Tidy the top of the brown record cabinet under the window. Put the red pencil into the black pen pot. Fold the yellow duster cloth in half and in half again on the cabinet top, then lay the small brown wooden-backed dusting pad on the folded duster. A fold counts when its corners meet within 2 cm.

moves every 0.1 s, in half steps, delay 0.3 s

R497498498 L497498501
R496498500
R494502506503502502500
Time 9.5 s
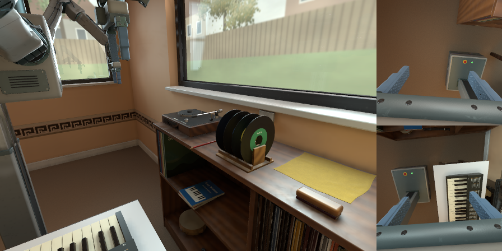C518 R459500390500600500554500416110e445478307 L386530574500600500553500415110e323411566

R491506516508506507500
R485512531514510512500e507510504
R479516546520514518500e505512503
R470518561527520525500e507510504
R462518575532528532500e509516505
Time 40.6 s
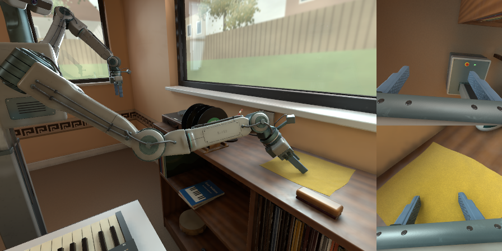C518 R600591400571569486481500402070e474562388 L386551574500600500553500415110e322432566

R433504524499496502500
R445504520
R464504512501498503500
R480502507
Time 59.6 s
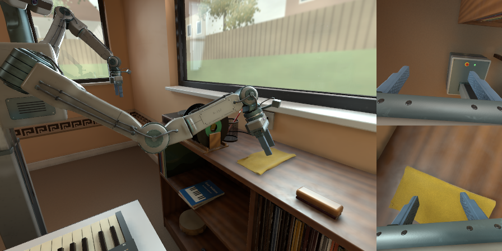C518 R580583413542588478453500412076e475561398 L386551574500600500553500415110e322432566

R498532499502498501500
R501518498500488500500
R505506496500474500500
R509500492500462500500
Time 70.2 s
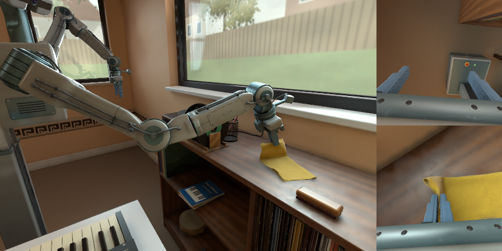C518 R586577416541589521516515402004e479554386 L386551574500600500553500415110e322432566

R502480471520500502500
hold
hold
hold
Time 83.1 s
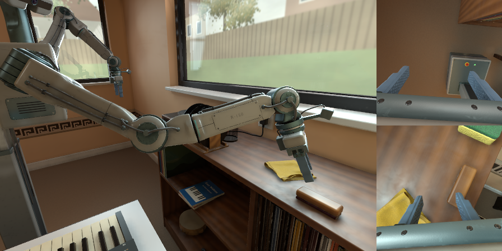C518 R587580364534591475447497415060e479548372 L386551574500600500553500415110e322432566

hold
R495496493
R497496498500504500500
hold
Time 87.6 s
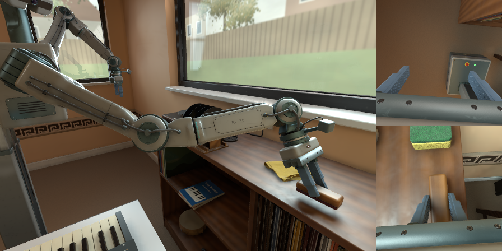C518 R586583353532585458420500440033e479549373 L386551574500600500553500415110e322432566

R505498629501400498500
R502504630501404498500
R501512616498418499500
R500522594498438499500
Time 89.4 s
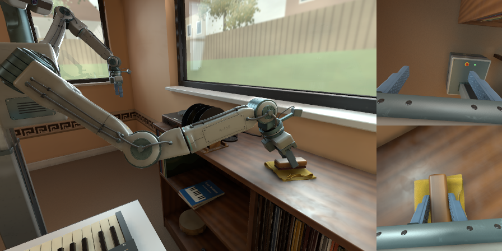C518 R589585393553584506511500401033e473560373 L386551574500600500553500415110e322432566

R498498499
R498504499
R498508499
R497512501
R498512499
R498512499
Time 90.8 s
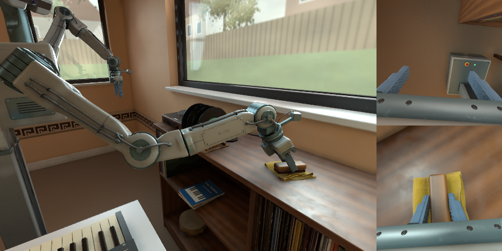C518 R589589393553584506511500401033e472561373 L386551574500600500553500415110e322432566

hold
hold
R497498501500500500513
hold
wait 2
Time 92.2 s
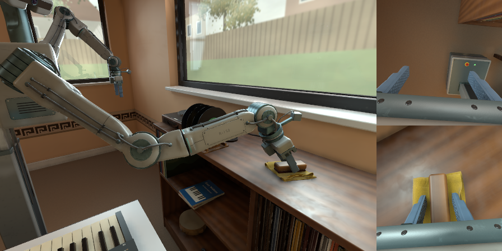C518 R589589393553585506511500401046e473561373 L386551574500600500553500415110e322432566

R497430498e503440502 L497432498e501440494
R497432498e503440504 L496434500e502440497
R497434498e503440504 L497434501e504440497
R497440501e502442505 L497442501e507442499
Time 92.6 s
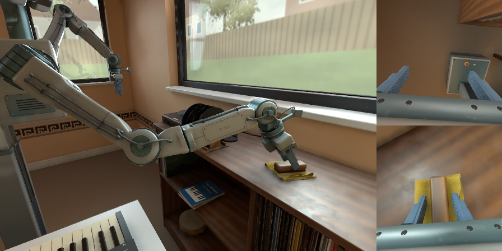C518 R589585393553585506511500401046e473557373 L386547574500600500553500415110e322428566

R499442502e502442505 L498442499e507442499
R497446501e502444505 L498448499e509444500
R498456499e500448504 L497458498e513450505
L496474500
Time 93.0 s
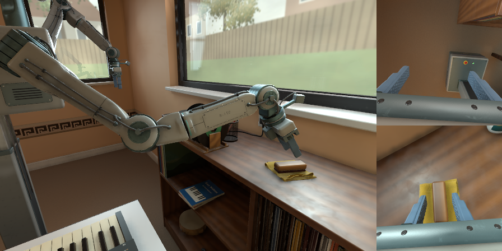C518 R589574393553585506511500401046e473547373 L386536574500600500553500415110e321418565

hold
R497496501
hold
hold
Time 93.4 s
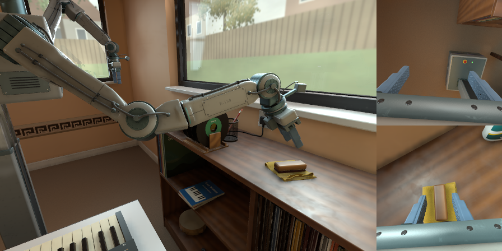C518 R589567393553584506511500401046e473539373 L386529574500600500553500415110e322410566

hold
R494494499500500500485
R481498505503498499500
R462504511505496498500
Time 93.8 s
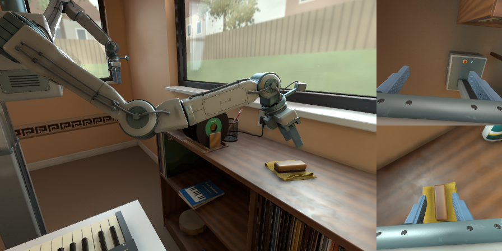C518 R589567393553585506511500401046e473539373 L386529574500600500553500415110e322410566

R426512520509490492500
R394518530514480483500
R364520545514474476500
R346518558510470474500 L497496498
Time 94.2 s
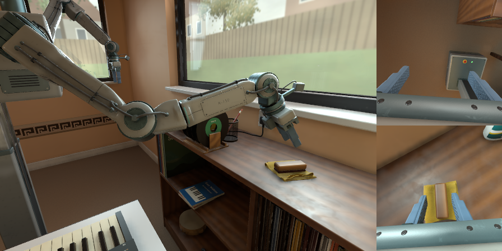C518 R587567394553584507512501401034e471541372 L386529574500600500553500415110e322410566

R339514570507470476500
R338514576506472478500
R338514579505474480500
R338514579505474482500
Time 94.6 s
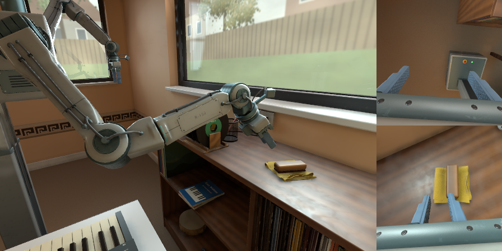C518 R572570398560578517521505402031e455551354 L386529574500600500553500415110e322410566

R338514579504476484500
R338512579504476484500
R344512577504478484500
R354510571503480486500
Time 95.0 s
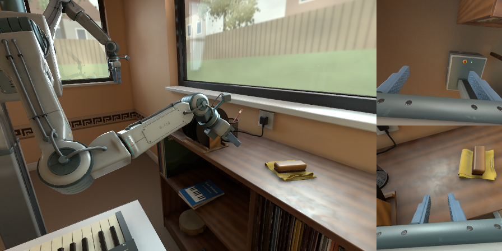C518 R543573412566569529538503407031e438556340 L386529574500600500553500415110e322410566

R382508558503484490500
R416504540502488492500
R453502522
hold
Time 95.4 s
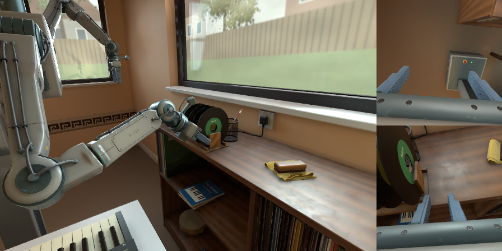C518 R521575423567563538548501412031e422563338 L386529574500600500553500415110e323410566

hold
hold
hold
hold
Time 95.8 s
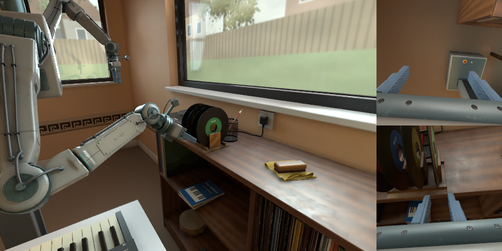C518 R507576429568560543553500415031e413568340 L386529574500600500553500415110e323410566

R511500509502500497500
R526504519504500493500
R549506532506500490500
R562508540507500488500
R569506544506500490500
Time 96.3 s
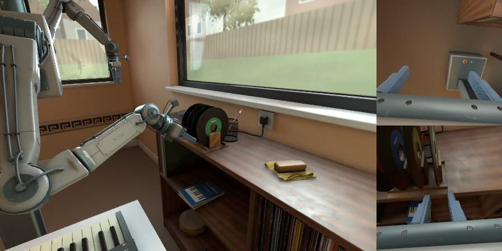C518 R507576430568560543554500416031e413568340 L386529574500600500553500415110e323410566

R567502545
R559498538
R547496531
R529496518
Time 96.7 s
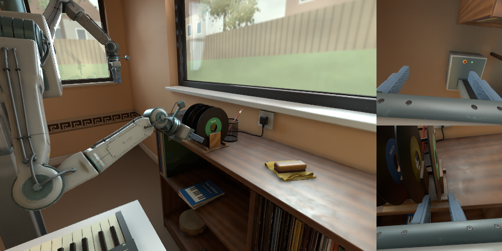C518 R515578434571555545554500416031e414574351 L386529574500600500553500415110e323410566

R514496508
hold
hold
hold
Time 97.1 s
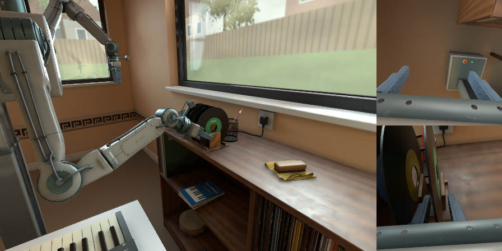C518 R525578441572553545554500416031e419576361 L386529574500600500553500415110e322410566

hold
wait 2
R501500498
hold
hold
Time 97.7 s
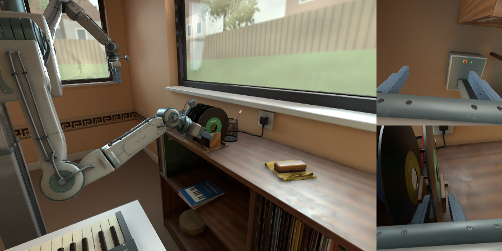C518 R526578441572553545554500416031e420576362 L386529574500600500553500415110e322410566

hold
R500500500500500500469
hold
hold
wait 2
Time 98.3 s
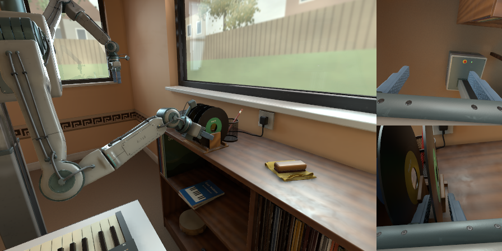C518 R526578441572553545554500416031e420576362 L386529574500600500553500415110e323410566

hold
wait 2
R507498488
R516498475
R529498457
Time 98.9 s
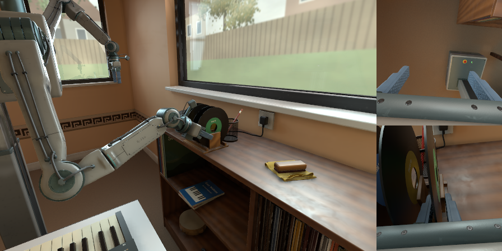C518 R526578441572553545553500415021e420576362 L386529574500600500553500415110e323410566

R536498444
R541498436
R542498434
R542498434
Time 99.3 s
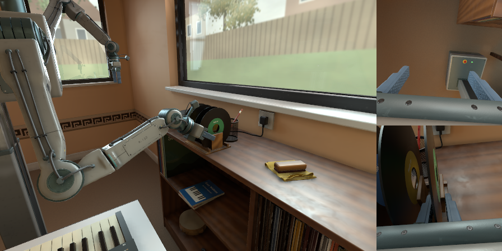C518 R529578438572553546554500416021e421574358 L386529575500600500553500415110e322410566

R541498436
R541498436
R543498437
R544498438
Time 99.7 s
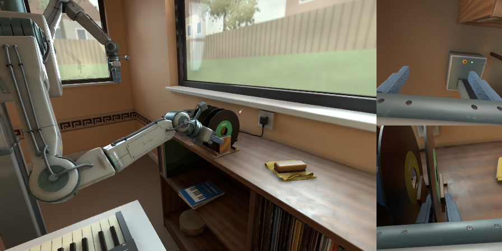C518 R535578427571553546554501416021e427567347 L386529574500600500553500415110e322410566

R550498441
R554498445
R558498450
R561498454
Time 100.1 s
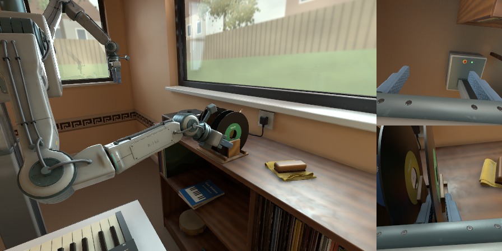C518 R542578418571553546554501416021e431560339 L386529574500600500553500415110e322410566

R562498459
R556498465
R547498474
R530500483
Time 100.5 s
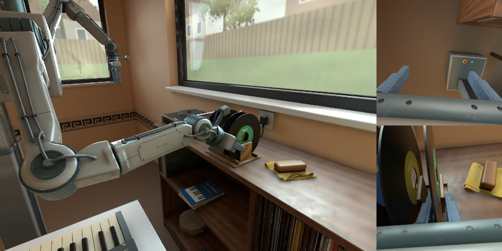C518 R552578410571553546554500416021e435555337 L386529574500600500553500415110e322410566

hold
hold
hold
hold
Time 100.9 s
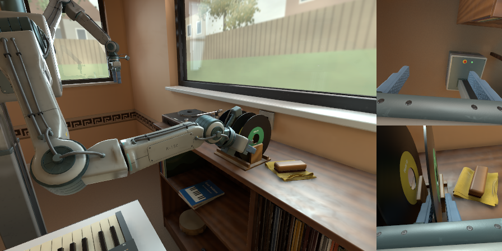C518 R559578406571553546554500416021e440554338 L386529574500600500553500415110e322410566

R499498497500502500510
hold
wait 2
R500498500
hold
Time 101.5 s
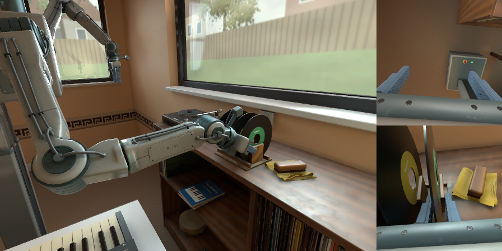C518 R560578406572553546554500416022e440554339 L386529574500600500553500415110e322410566

hold
hold
R497498498
R488498493499500502500
R477496484498500503500
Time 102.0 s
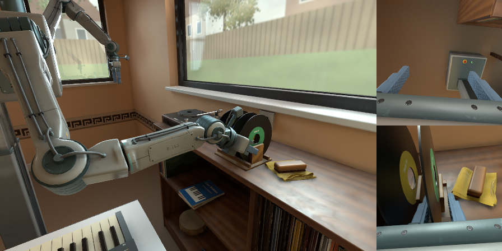C518 R560578405572553545553500415031e440554339 L386529574500600500553500415110e322410566

R456494473495500504500
R438492460494500506500
R422490451493500508500
R417488448495502509500
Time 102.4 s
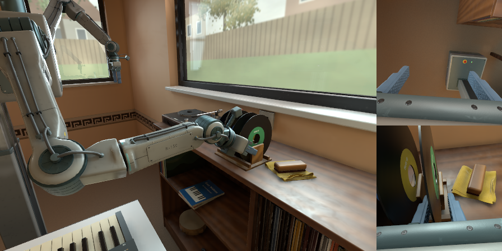C518 R558578404571554545553500415031e439553337 L387529574500600500553500415110e322410566

R417478456496506507500
R423470466497512505500
R437466481499514502500
R454470492500514500500
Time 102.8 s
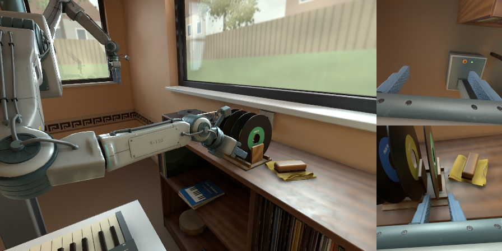C518 R546577397569558543552500415031e435543323 L386529574500600500553500415110e322410566

R471478498
hold
hold
hold
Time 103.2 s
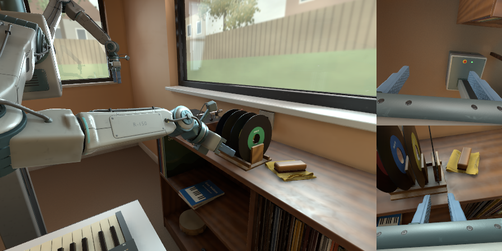C518 R537573393572559537546500411031e433526311 L386529574500600500553500415110e323410566

hold
hold
hold
hold
R496496500
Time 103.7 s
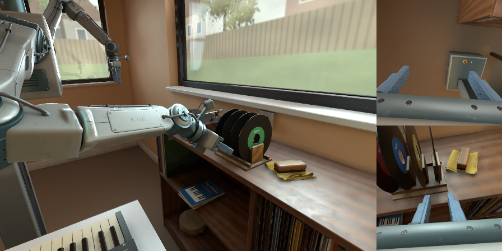C518 R536572393572559536545500411031e434523310 L386529574500600500553500415110e323410566

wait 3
R497496501500500500540
R497496501500500500540
R497496501500500500540
R498498499501500498540
R498498499501500498540
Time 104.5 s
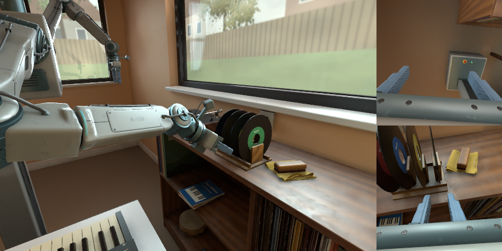C518 R535572393572559536545500411031e434523310 L386529574500600500553500415110e323410566

R497498498500500500540
R497496498500500500539
hold
R497496501
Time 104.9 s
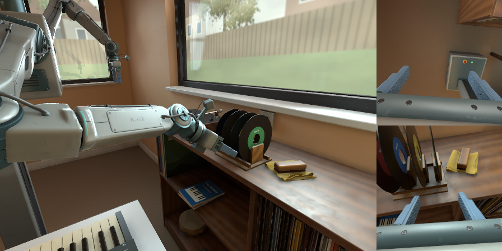C518 R536572393572559536545500411071e433523310 L386529574500600500553500415110e323410566

hold
hold
hold
hold
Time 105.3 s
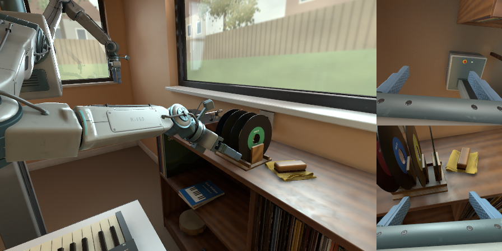C518 R536572393572559536545500411110e434523309 L386529574500600500553500415110e323410566

hold
hold
hold
hold
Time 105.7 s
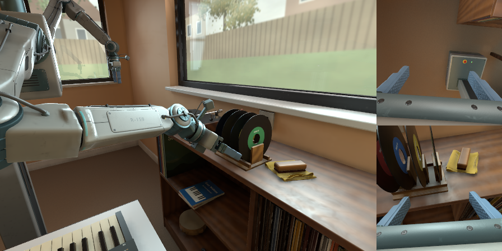C518 R536572393572559537545500411110e433523310 L386529574500600500553500415110e323410566

hold
hold
hold
hold
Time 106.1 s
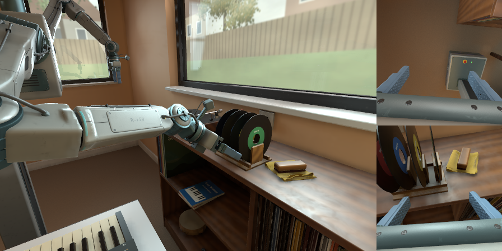C518 R536572393572559537545500411110e433523310 L386529574500600500553500415110e323410566

done
